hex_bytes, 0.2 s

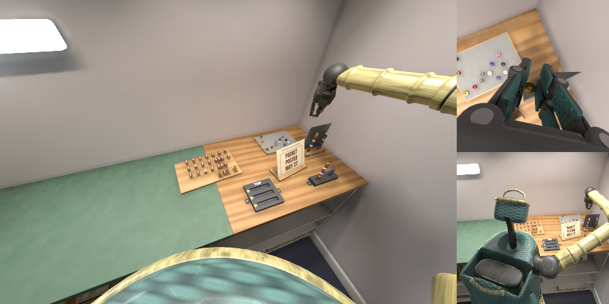R 476 404 765, 15 91 39, 93 0 -36, 18. Base. Camera 669, 0 68 73, 100 0 0

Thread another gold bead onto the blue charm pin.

64697675983080175FDA7800800800
